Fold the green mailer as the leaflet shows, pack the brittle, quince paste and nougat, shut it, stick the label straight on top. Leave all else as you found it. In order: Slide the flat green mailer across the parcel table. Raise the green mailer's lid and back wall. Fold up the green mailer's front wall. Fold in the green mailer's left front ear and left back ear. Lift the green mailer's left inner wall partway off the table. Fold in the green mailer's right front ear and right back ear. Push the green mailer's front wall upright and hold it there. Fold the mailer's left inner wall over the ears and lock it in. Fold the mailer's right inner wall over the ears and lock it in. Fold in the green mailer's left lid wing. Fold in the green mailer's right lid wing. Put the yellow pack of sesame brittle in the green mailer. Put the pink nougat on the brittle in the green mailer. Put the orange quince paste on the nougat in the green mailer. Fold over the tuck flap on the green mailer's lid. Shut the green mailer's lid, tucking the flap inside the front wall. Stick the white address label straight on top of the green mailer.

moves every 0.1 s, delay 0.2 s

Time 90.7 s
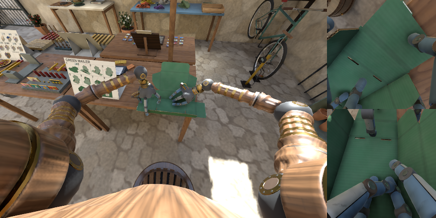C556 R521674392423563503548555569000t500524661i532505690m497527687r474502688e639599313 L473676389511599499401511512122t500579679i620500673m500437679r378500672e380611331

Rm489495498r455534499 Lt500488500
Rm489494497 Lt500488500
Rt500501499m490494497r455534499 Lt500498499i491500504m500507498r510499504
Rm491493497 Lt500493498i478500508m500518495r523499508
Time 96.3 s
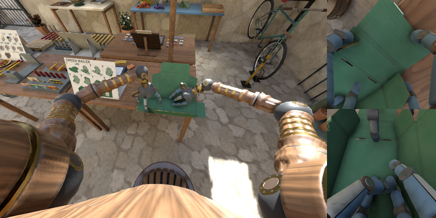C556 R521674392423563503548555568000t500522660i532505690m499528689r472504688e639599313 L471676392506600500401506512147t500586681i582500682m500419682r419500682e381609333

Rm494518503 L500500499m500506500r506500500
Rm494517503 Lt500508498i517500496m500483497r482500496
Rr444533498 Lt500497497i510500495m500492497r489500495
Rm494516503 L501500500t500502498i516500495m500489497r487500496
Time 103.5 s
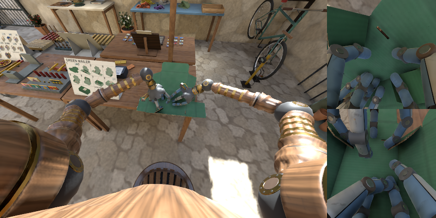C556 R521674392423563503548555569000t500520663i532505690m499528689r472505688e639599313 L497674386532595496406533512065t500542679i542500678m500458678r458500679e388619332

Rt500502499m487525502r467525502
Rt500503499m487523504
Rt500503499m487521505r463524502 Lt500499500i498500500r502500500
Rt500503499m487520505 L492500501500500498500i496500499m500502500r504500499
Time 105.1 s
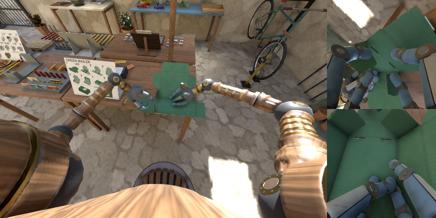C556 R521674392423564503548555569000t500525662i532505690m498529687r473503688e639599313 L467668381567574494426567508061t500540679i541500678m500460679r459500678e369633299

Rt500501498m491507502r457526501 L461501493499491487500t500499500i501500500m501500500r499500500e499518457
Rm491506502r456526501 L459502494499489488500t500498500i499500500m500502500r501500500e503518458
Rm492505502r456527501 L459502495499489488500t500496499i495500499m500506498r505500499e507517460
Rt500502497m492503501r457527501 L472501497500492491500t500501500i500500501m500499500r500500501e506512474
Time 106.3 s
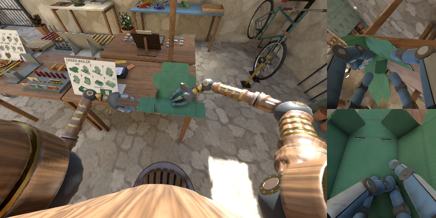C555 R521675392423564503548555569000t500521663i532505690m498527689r474503688e639599314 L441670378586550511451587494060t500540679i539500679m500460679r461500679e370648267

Rm493513503r454527500 L514515498
Rm493512503r457527501 L518506498e504504500
Rt500502498r459527501 L520501498
Rm493515502 L520499497
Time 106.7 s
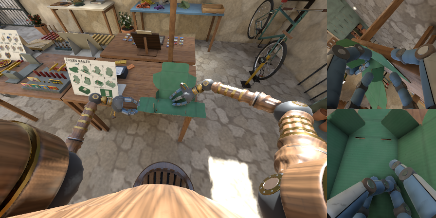C556 R521675392423564503548555569000t500522662i532505690m498527688r473503687e639599313 L446679378586549511451587494060t500540679i539500679m500460679r460500679e375651267

Rt500502497m493516502r460527501 L515489498500500498500
Rm493517502 L506475499500501494500t500501500i502500500m500499500r498500500
Rr461528502 L502468499501503492500t500502500m500498500
L503467498501506490500m500499500e497495511
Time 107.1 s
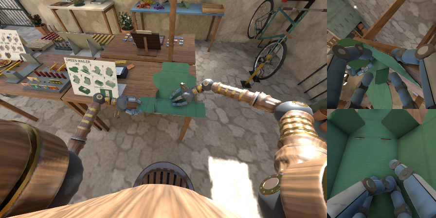C556 R521675392423564503548555569000t500522661i532505690m499528688r474503687e639599313 L453675377587548510453588494060t500540679i539500679m500460679r460500679e377653267

Rt500501499m492516504 L506467499500507490500t500502500i502500500m500498500r498500500e497494515
Rr458527501 L509468499500507490500e500495516
Rt500501499m492514504r456527501 L513470498500508489500t500502500i503500500m500497500r497500500e503498516
Rt500502499m492511502 L515471498500508488500i502500500m500498500r498500500e504499517
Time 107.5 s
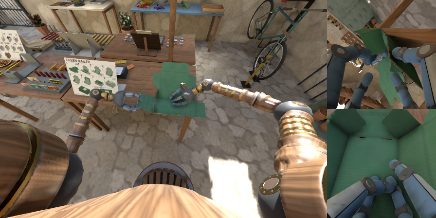C556 R521675392423564502547555569000t500523660i532505690m499528688r475503688e639599314 L455660376593535503465594499066t500544679i542500679m500458679r458500679e376651271

Rm493511502 L518473498500507489500t500502499i504500500m500496499r496500500
Rm493511501r455528500 L521475498499505489500t500500499i502500500m500498500r499500500
Rm492510502r454528500 L525477497499504488500t500502499i504500500m500496500r496500500
Rt500501499 L527480496499504488500i502500500r498500500
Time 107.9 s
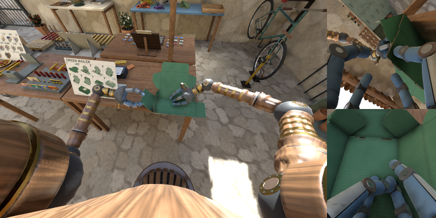C556 R521675392423564502548555569000t500523661i532505690m499528688r475503688e639599313 L462647375598520493480598502072t500548679i545500679m500455679r455500679e377650278

Rm492511504r453528500 L529484496499503489500t500503499i504500500m500496500r496500500e517509505
Rt500501499m492509503 L531488496499501489500e519511501
Rt500501499m493506501r452528500 L532492496499500491500i502500500e520513499
Rm493505500r451528500 L532496496499500495500e518511500
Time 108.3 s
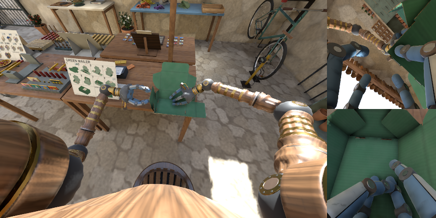C556 R521675392423564502548555569000t500523661i532505690m499528688r475503688e639599313 L474639373599504487496600501079t500550678i548500679m500452679r452500679e384654281

Rm493507500r450528499 L523499497t500500501e512507500
Rt500501499m493506501r446528499 L509500499500499499500t500499501e505503499
Rt500501499m493507502r445528499 L490501501500499501500e495498499
Rm493507502r446528499 L474502503500500503500e486492500
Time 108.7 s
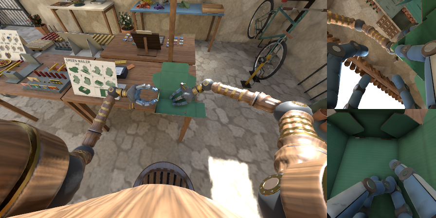C556 R521675392423564502548555569000t500524660i532505690m499528687r475503688e639599313 L485637372599497487503600500081t500551678i549500679m500451679r451500679e390658281

Rm494506502r445528499 L466505504501500506500e481488501
Rt500501499m494504501r443528498 L466509505501500508500t500500501e480487501
Rm495503501 L468512505501499510500e479487501
Rm495501500 L470515504501499511500e479486500
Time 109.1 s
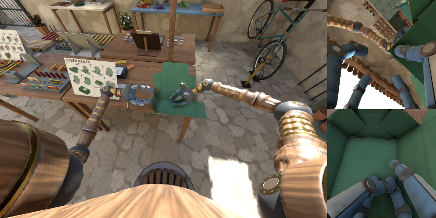C556 R521675392423564502548555568000t500524660i532505690m498528687r474503688e639599313 L474639373599504488496600501079t500550679i549500679m500450679r451500679e386655281

R498507497m495500500 L469510504502500514500e475480504
R496496498m496499500r443529498 L467501504502501517500e469472509
R496485498503497498500m500502501 L471494504504502518500t500500499e468467513
R498476498505494498500t500502499m503507502 L480491504506503518500
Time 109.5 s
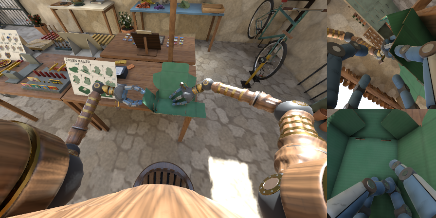C556 R521673392423564502548555568000t500524660i532505690m494529688r470507689e639599313 L460644375597522489478597503079t500550680i549500679m500450679r451500679e376649281

R501470498507490497500m504507501r457515495 L493487504507504517500
R502466498510487497500m504506501r477506497e499478509 L503484504508505516500
R504467498511485497500t500502499m502500500r507491503 L508484504509505515500
R508474496511485497500r538478504 L509485503510505515500
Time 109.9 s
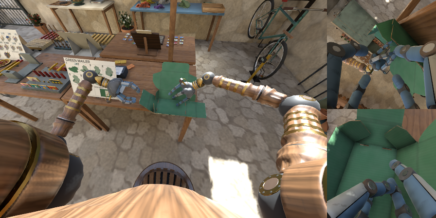C556 R520662391425566499541548577000t500525659i532505690m497535689r422530687e640592315 L453640376587547488454588512079t500550679i549500679m500450679r451500679e365635286

R512484495510485497500t500502499r539479503 L511487503510506515500
R517493495510485497500t500502500m500497500r531487500 L514489503510506514500e494469528
R520497495510485497500r517492498 L518492503509507514500
R520499494510485497500m500498500r511496498 L521496502508507514500
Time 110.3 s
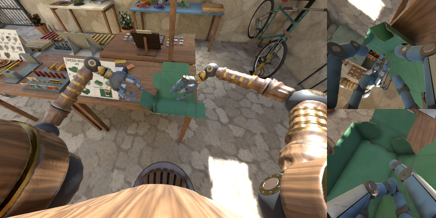C556 R524652390429570494524532592000t500527659i532505690m499535689r454509692e641585315 L456635378573568489437572529079t500550679i549500679m500450679r451500679e360622297

R520499493510485497500m500501501e502498498 L525500502508508514500
R520499493510485497500m500499500e502496499 L528503501508509514500
R520499494510485497500e502496499 L530504501507509514500
R520500494510485497500m500496499 L531506501507509514500
